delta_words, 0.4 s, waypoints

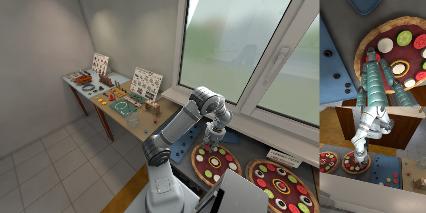R 328 717 442, -1 100 0, 99 1 -13, 42. Base. Camera 762, 0 63 78, 100 0 0

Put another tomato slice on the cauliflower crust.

R down 5 open 15 B500500500
